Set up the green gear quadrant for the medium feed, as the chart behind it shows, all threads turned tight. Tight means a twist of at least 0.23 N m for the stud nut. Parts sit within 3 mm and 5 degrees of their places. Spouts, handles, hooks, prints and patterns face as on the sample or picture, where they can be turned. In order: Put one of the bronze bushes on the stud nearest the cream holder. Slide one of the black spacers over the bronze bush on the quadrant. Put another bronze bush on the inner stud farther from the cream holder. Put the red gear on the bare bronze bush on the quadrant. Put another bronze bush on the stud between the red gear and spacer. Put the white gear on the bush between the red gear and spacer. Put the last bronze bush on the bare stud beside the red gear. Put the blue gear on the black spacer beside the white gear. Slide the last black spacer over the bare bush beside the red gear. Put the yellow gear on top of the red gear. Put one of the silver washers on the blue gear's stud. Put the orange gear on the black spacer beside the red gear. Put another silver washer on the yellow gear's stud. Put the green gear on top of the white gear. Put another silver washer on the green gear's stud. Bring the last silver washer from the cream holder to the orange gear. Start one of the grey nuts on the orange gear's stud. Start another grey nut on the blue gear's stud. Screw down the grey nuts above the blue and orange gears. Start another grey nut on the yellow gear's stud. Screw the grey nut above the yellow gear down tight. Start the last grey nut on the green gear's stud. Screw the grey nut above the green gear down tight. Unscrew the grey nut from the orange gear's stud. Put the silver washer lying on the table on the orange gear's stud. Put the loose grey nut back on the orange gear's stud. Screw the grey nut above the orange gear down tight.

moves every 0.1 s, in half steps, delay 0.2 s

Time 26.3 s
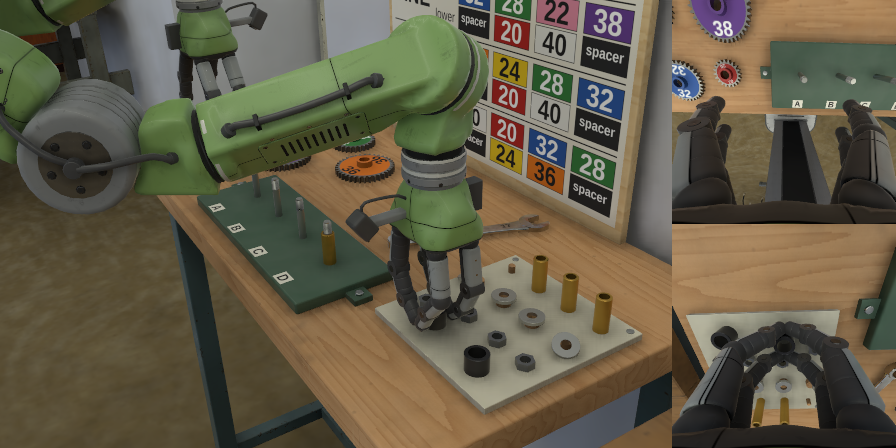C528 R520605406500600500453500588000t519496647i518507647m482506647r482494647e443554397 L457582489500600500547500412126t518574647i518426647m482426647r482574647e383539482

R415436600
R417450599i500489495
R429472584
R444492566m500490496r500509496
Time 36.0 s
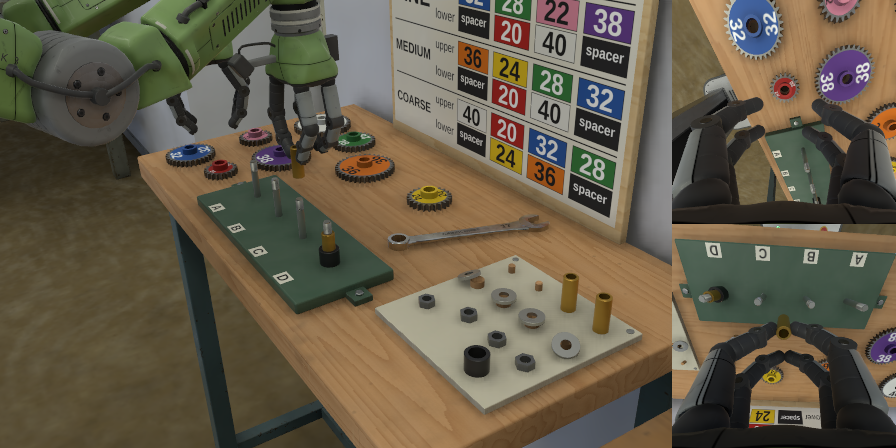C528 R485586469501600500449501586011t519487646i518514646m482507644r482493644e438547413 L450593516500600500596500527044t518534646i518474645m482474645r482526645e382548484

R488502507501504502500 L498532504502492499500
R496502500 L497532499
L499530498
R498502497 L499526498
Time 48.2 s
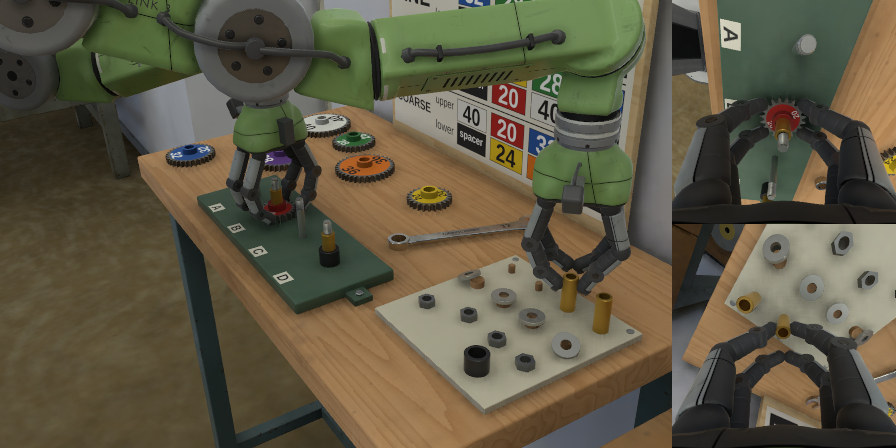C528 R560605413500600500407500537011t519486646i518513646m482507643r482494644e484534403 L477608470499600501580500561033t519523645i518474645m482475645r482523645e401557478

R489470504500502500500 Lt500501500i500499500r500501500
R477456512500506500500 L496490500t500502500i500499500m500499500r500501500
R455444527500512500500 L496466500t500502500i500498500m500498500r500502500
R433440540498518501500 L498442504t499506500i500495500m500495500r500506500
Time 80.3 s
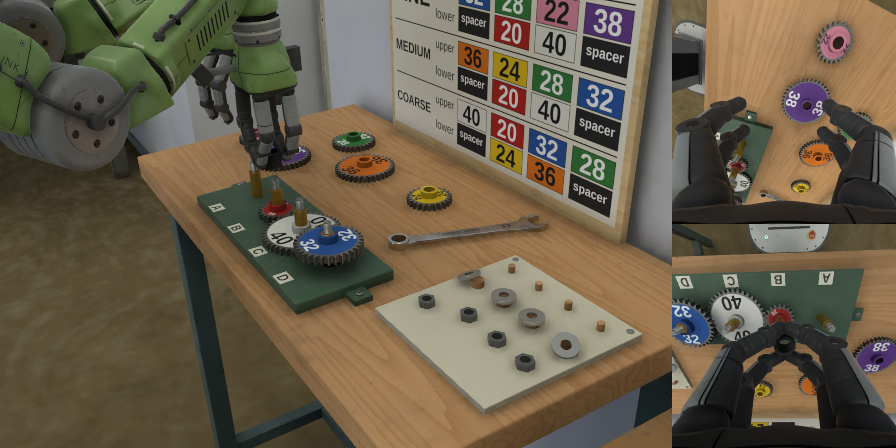C528 R474590478501600499452501588000t519495647i518506647m482507646r482495646e436553417 L461589528500600499568501574084t518550646i518450646m482450646r482550646e396549493

R483520522 L486500532
R496516505 L491498517
R499512498 L496498505500498500500
R501506497 L498498501
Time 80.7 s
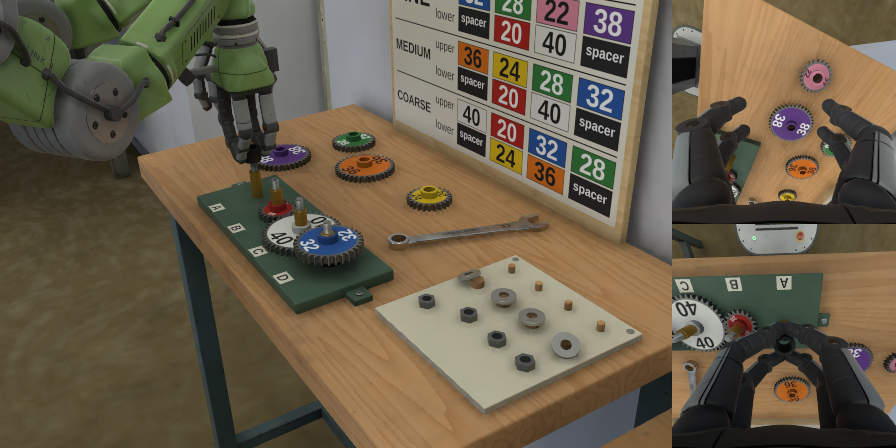C528 R468594487500600499453501588000t519495647i518506647m482507646r482495646e435554421 L457589538500600500565500576084t518550646i518450646m482450646r482550646e397549496

R499504498
hold
R499500498
hold
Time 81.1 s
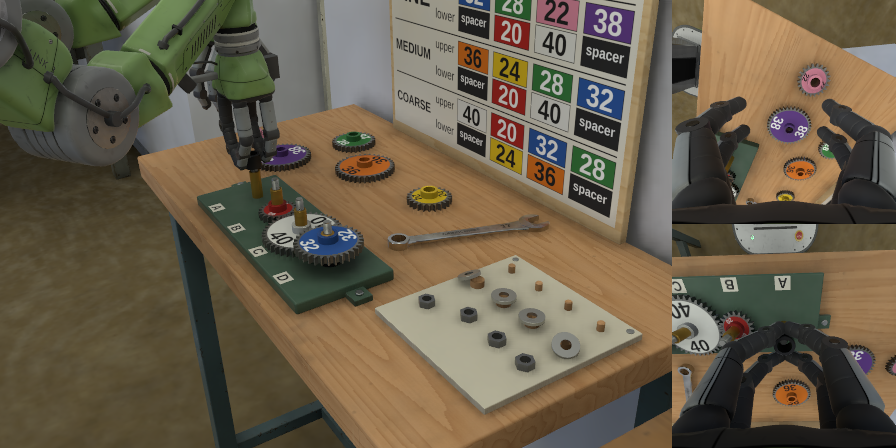C528 R468596487500600500453500588000t519495647i518506647m482507646r482495646e435555420 L457589538500600499565500576084t518550646i518450646m482450646r482550646e397549496

hold
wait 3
R500500496 L500498496
hold
L500498496
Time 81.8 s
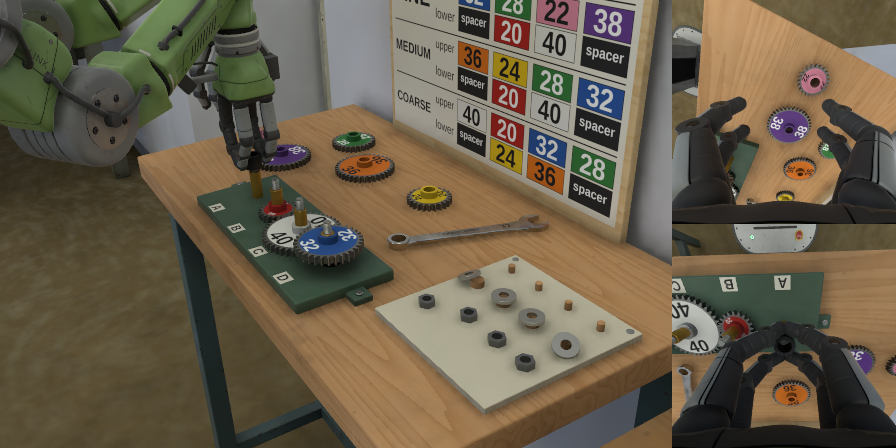C528 R468596487500600500453500588000t519495647i518506647m482507646r482495646e435555420 L457589538500600500565500576084t518550646i518450646m482450646r482550646e397549496

hold
hold
R499500498
R499502498
R499506498
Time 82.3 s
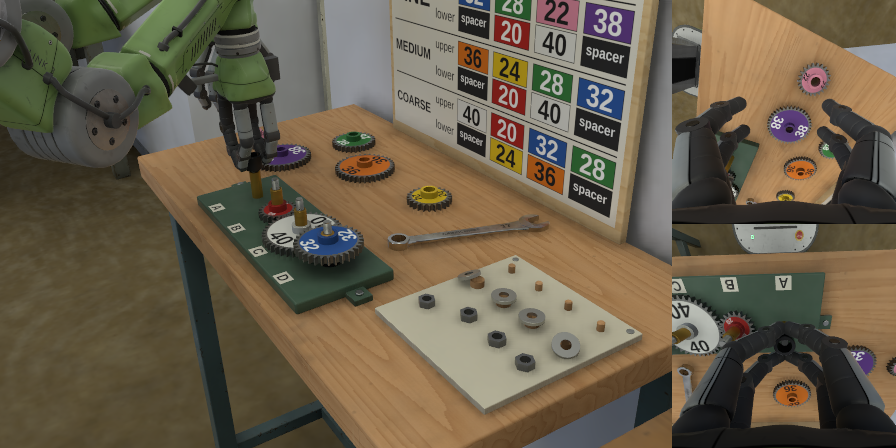C528 R468596486500600500453500588000t519495647i518506647m482507646r482495646e435555420 L457589538500600500565500576084t518550646i518450646m482450646r482550646e397549496

R498508497
R500514496
R501520497
R499530498
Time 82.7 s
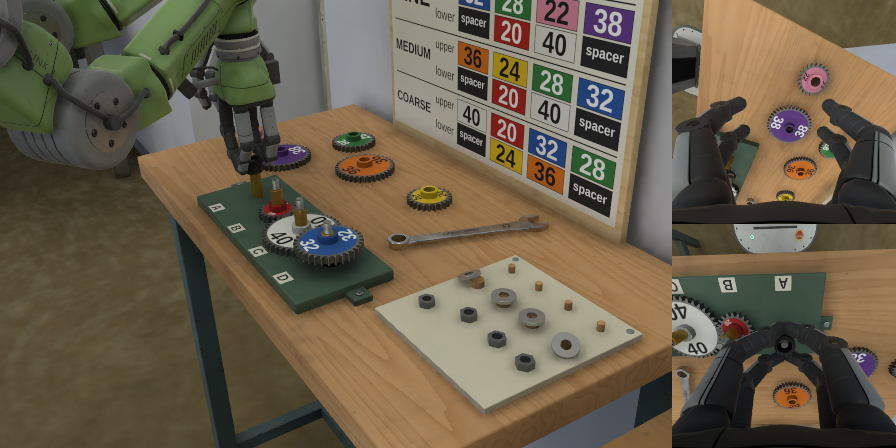C528 R468598486500600500452500588000t519495647i518506647m482507646r482495646e435556420 L457589538500600500565500576084t518550646i518450646m482450646r482550646e397549496

R499534498
R499532498
R499524498
R498516497
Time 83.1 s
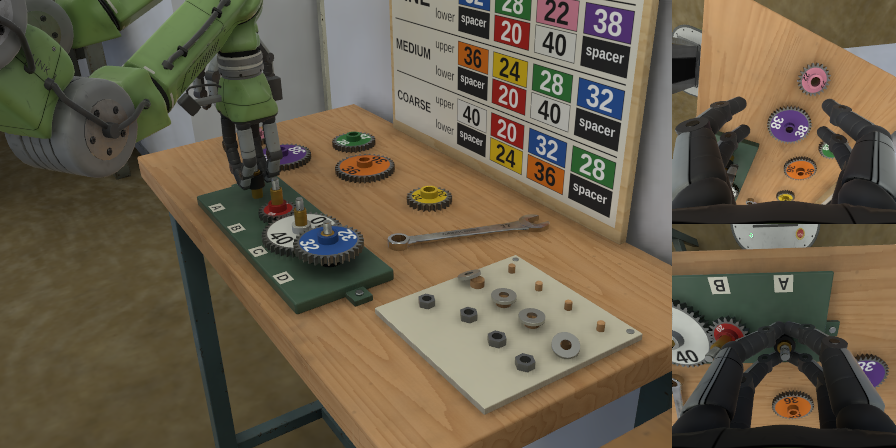C528 R469605486500600500452500588000t519495647i518506647m482507646r482495646e435558419 L457589538500600500565500576084t518550646i518450646m482450646r482550646e397549496

R498508497
hold
R499500498
hold
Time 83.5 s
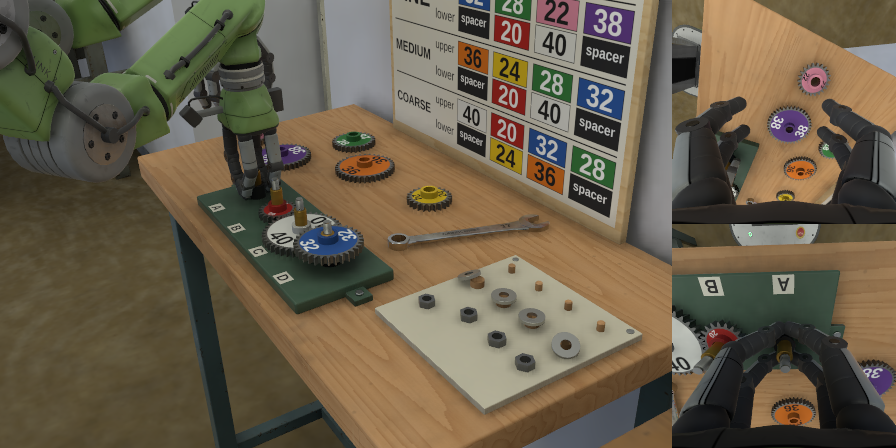C528 R468607486500600500453500588000t519495647i518506647m482507646r482495646e434558418 L457589538500600500565500576084t518550646i518450646m482450646r482550646e397549496

hold
Rm500491496r500509496
Rt500497499i500499498m500501499r500498499
Rt500480501i500519500m500520501r500479501
R499492498t500469501i500533500m500533501r500466501
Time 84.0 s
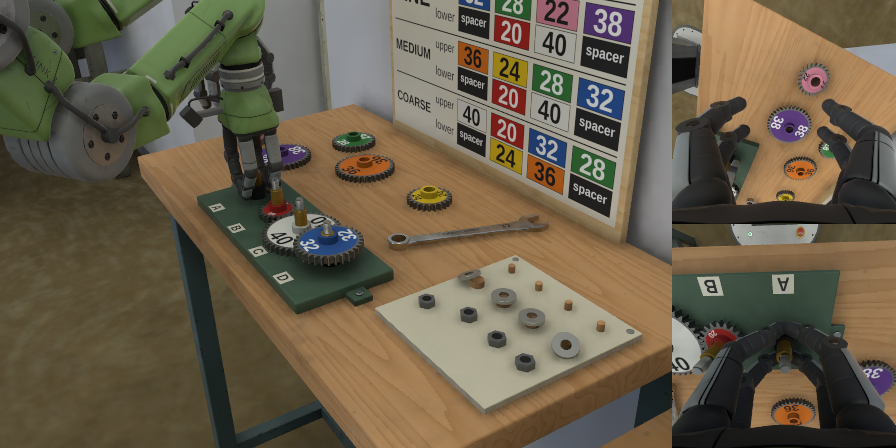C528 R469607486500600500453500588000t519495647i518506647m482507646r482495646e434558418 L457589538500600500565500576084t518550646i518450646m482450646r482550646e397549496

R499468498t500472501i500533501m500532501r500467501
R501444497500498500500t500480499
R514426496500490500500i500510499m500509499
R532424495500476500500
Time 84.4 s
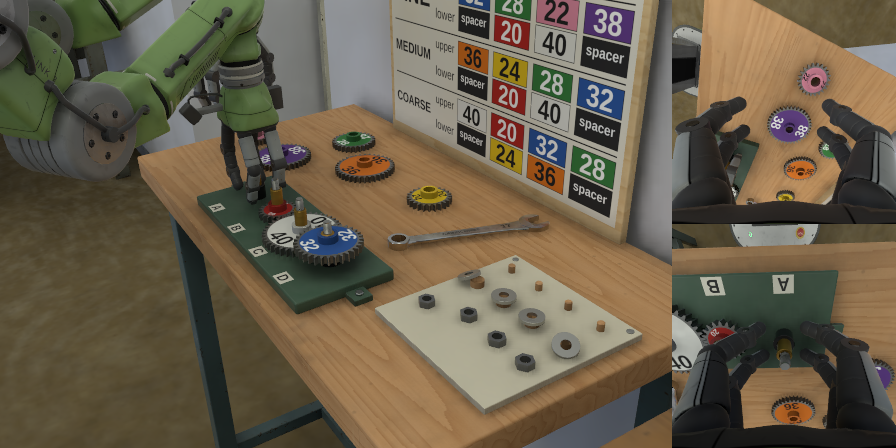C528 R469603486500600500452500588054t519465648i518535648m482536647r482464647e435557419 L457589538500600500565500576084t518550646i518450646m482450646r482550646e397549496

R566442493500450500500
R597470491498426501500
R625494491498406501500
R638510490500396500500
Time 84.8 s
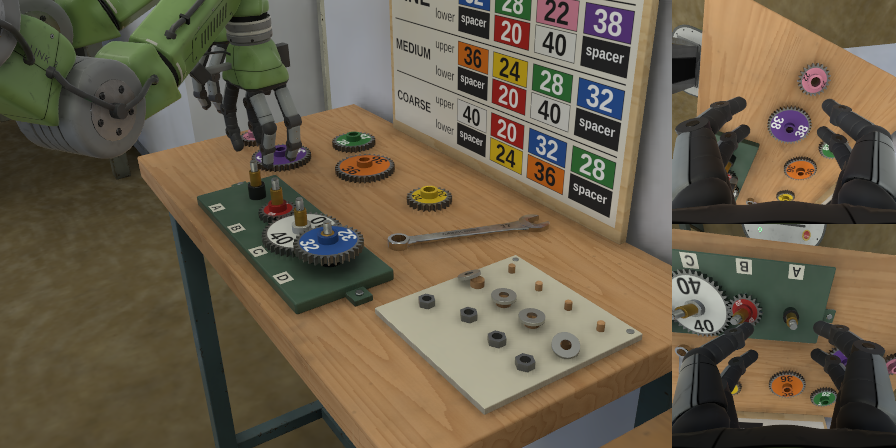C528 R478591485500600500432500574066t519459647i518541647m482541647r482459647e441550423 L457589538500600500565500576084t518550646i518450646m482450646r482550646e397549496

R642520487502392499500
R641526486502392499500
R633528488502398496500
R619528489502408496500
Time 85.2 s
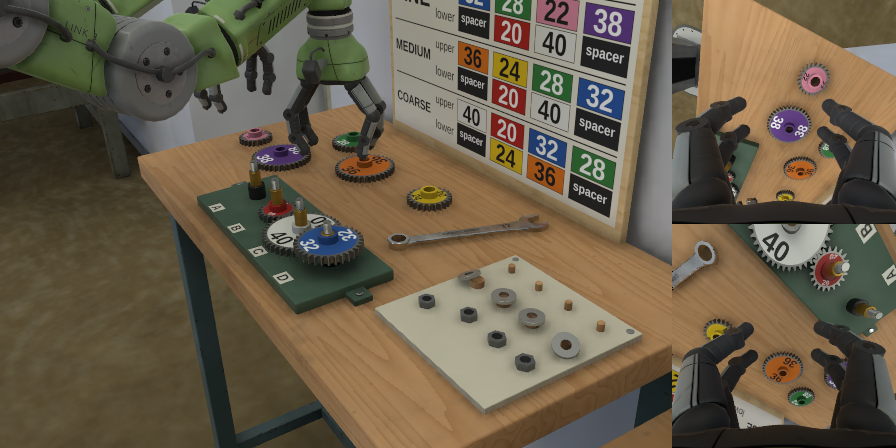C528 R506593483498600499401499510067t519459647i518541647m482541647r482459647e457543429 L458589538500600500565500576084t518550646i518450646m482450646r482550646e397549496

R588528492502430496500
R557528494502454496500
R527530498502478496500
R507526500501492497500
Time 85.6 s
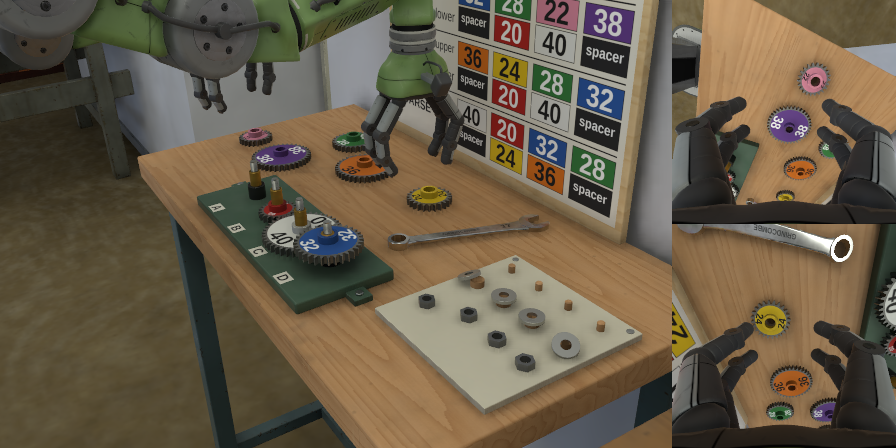C528 R528599481499600499411499454067t519459647i518541647m482541647r482459647e469536432 L458589538500600500565500576084t518550646i518450646m482450646r482550646e397549496

R497520499
R497512499
R497506499502500499500
hold
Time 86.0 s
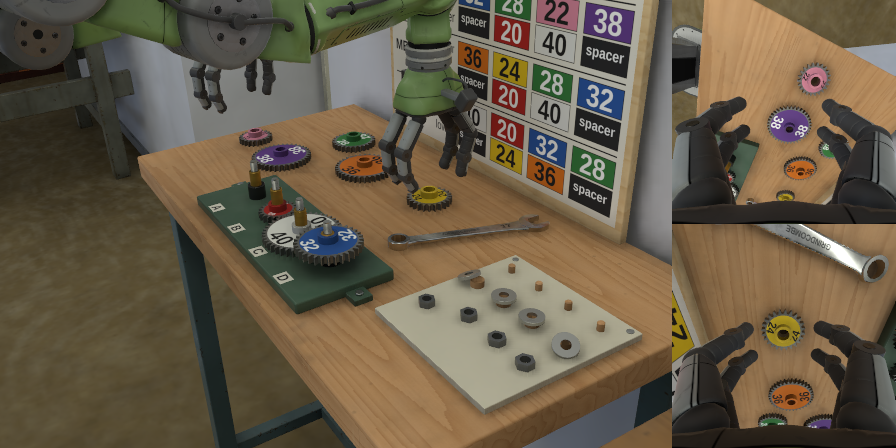C528 R530604481500600499414500449067t519459647i518541647m482541647r482459647e470536433 L457589538500600500565500576084t518550646i518450646m482450646r482550646e397549496

hold
hold
R499504498
R498512501
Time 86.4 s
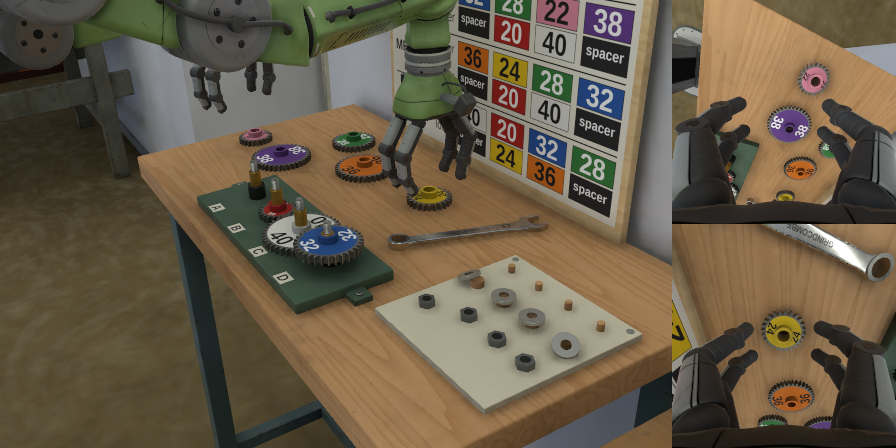C528 R530605481500600500414500449067t519459647i518541647m482541647r482459647e470536433 L458589538500600500565500576084t518550646i518450646m482450646r482550646e397549496

R498520501
R498524501
R499524498
R498522497
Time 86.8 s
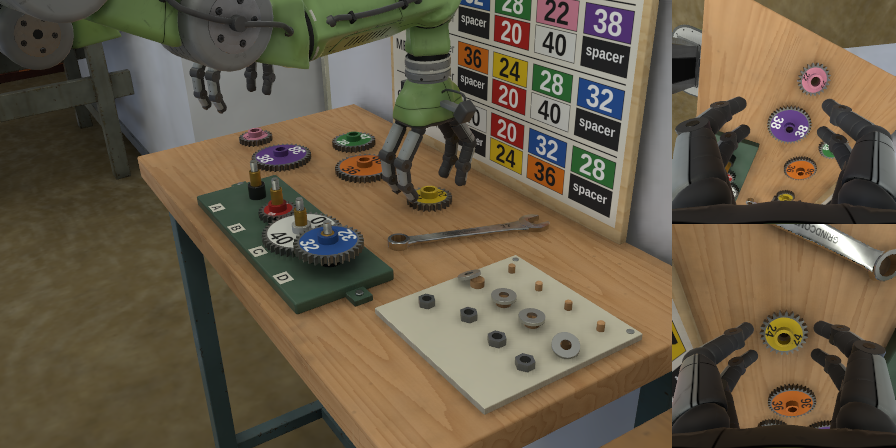C528 R530609482500600500414500449067t519459647i518541647m482541647r482459647e470536433 L457589538500600500565500576084t518550646i518450646m482450646r482550646e397549496

R498518497
R499512498
R496508498
Rr500499500
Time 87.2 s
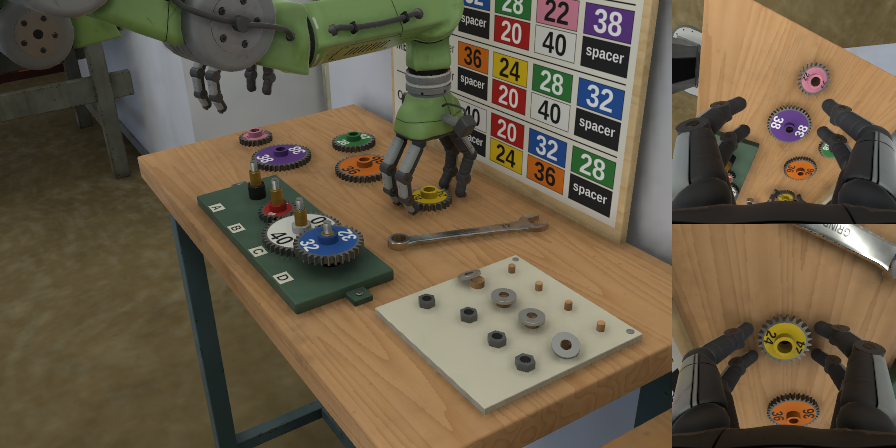C528 R530612482500600500414500449067t519459647i518542646m482542646r482459647e471536434 L457589538500600500565500576084t518550646i518450646m482450646r482550646e397549496

hold
hold
Rt500506500i500494500m500494500r500505500
Rt500511500i500488500m500488500r500511500
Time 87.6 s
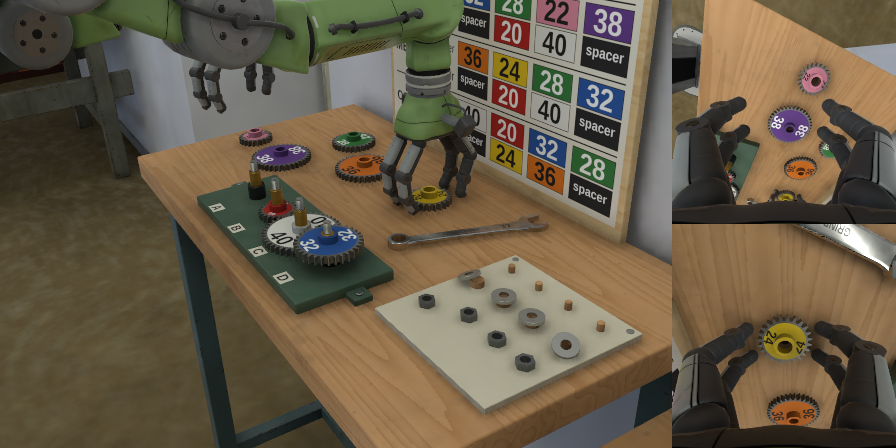C528 R530612482500600500414500449067t519459647i518542646m482542646r482459646e471536434 L457589538500600500565500576084t518550646i518450646m482450646r482550646e397549496

Rt500512500r500512500
Rt500507499i500488500m500488500r500512500
Rt500505498i500493499m500494499r500505499
R498508497t500516495i500477494m500478494r500519495
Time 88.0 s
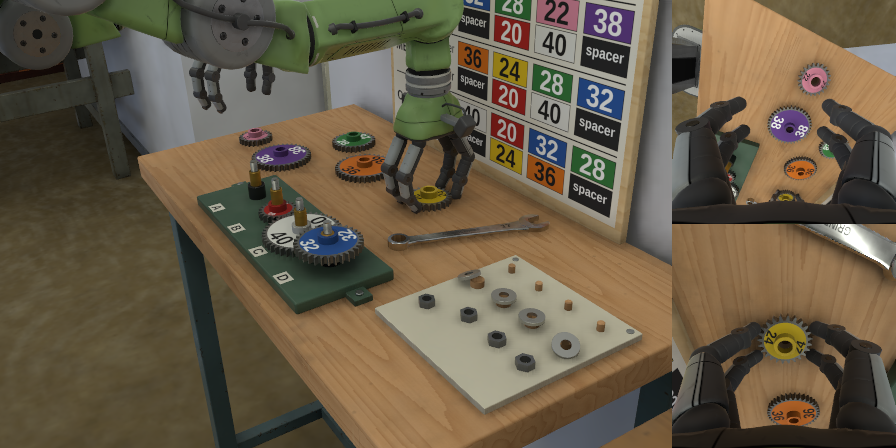C528 R530612482500600500414500449052t519468647i518535646m482534646r482468646e471536434 L457589538500600500565500576084t518550646i518450646m482450646r482550646e397549496

Rt500527490i500462486m500463486r500534487
Rt499529489i500460484m500459483r500538484
Ri500461485m500461484r500537485
hold
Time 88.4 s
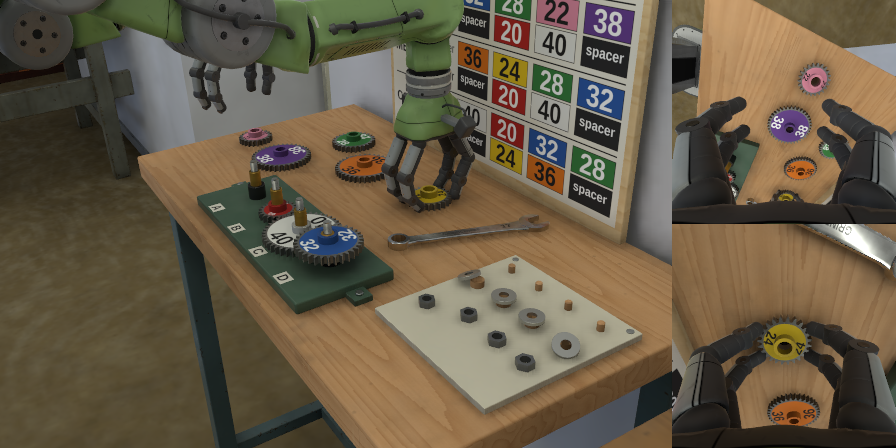C528 R530612482500600500414500449045t519470645i518532645m482531645r482470645e471536434 L457589538500600500565500576084t518550646i518450646m482450646r482550646e397549496

hold
R495504496
R495500496
R495488496
R495474496
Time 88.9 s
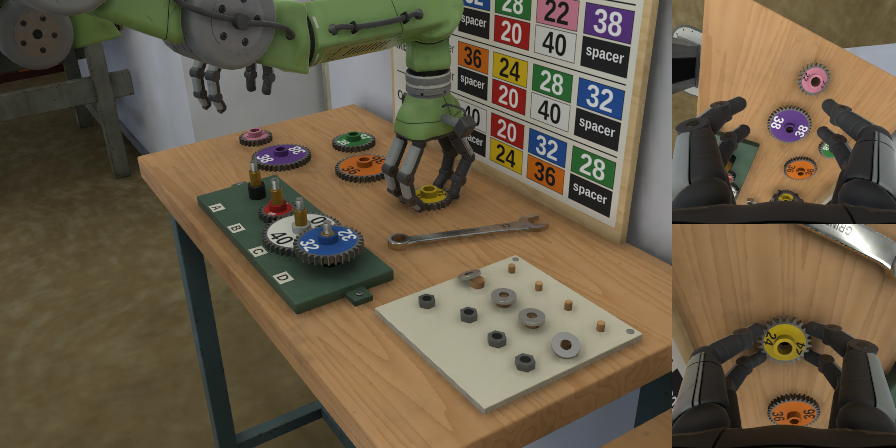C528 R530612482500600500414500449045t518470645i518531645m482531645r482470645e471536434 L457589538500600500565500576084t518550646i518450646m482450646r482550646e397549496

R488452496
R470440492
R440432485
R407434477500502500500
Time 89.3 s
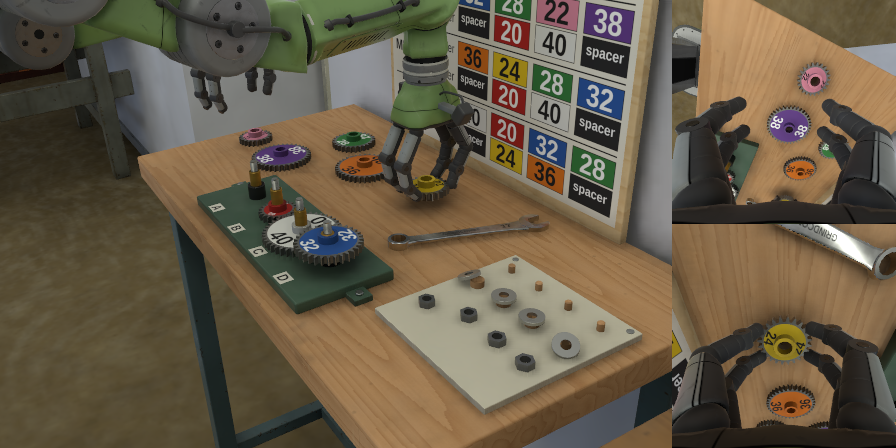C528 R528605481500600500414500449045t518471645i518531645m482531645r482470645e467538432 L458589538500600500565501576084t518550646i518450646m482450646r482550646e397549496

R382442470498504501500
R367452468
R361466467499504503500
R364482467
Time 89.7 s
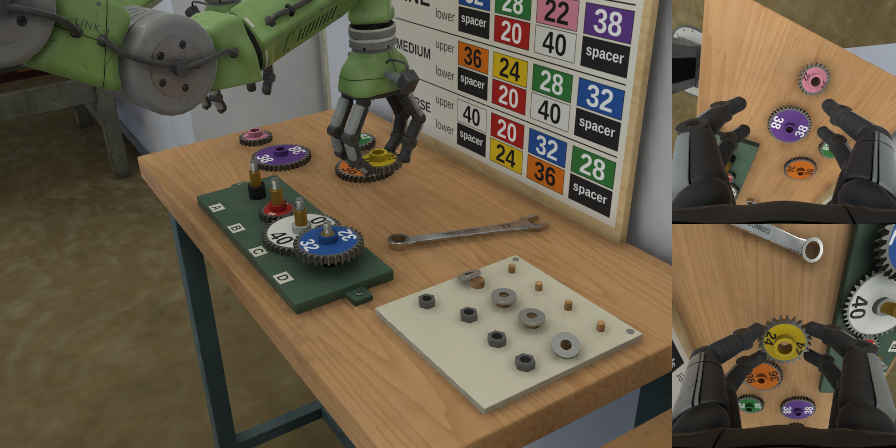C528 R506593476501600500413501450045t518470645i518531645m482531645r482470645e451546423 L457589538500600499565501576084t518550646i518450646m482450646r482550646e397549496

R380496471499504503500
R402504477
R437518484
R467528492
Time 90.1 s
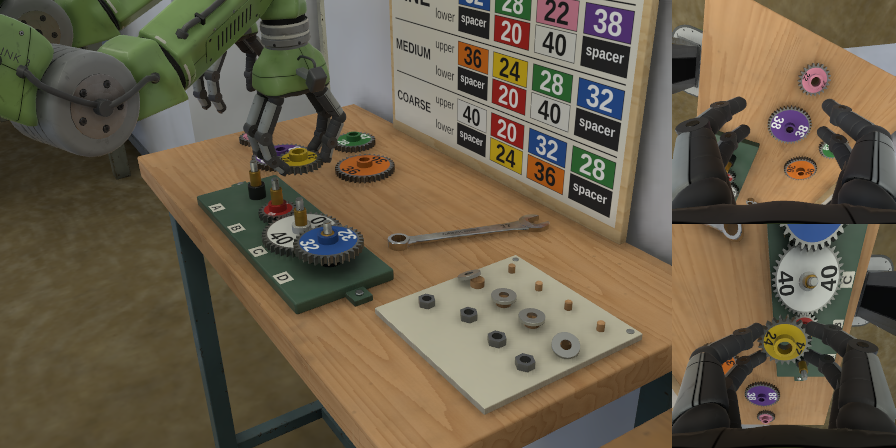C528 R482591471501600501412501452045t518470645i518531645m482531645r482470645e436550412 L457589538500600500565500576084t518550646i518450646m482450646r482550646e397549496

R486526497
R496516498
R499508498
R499504498
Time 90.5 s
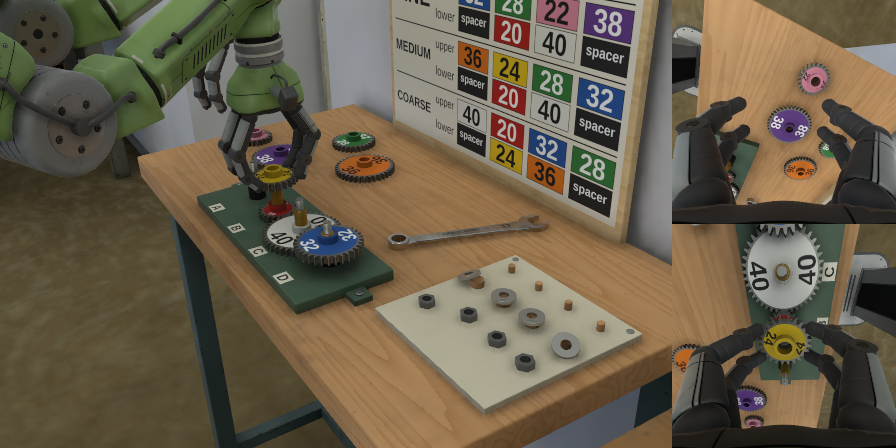C528 R477596470500600500412500452045t518470645i518531645m482531645r482470645e433552409 L458589538500600500565500576084t518550646i518450646m482450646r482550646e397549496

R498502497
hold
R499500498
hold
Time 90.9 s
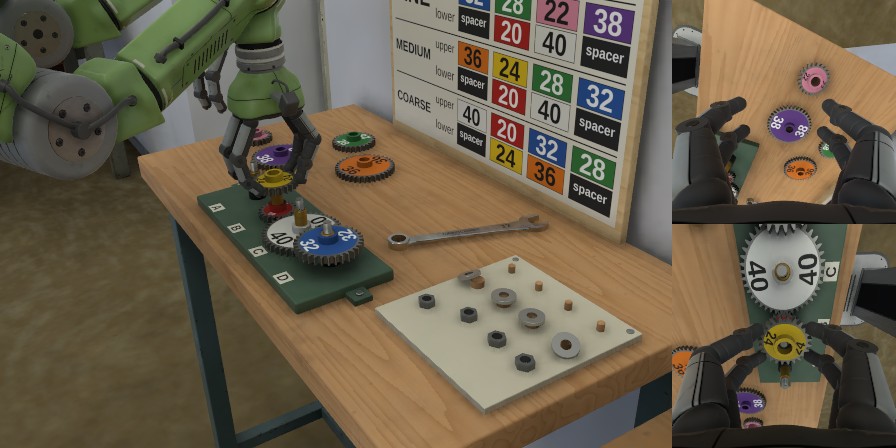C528 R477597470500600500412500452045t518470645i518531645m482531645r482470645e433553409 L457589538500600500565500576084t518550646i518450646m482450646r482550646e397549496

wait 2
R499498498
R500500500498500501500
R500502500
R499504498
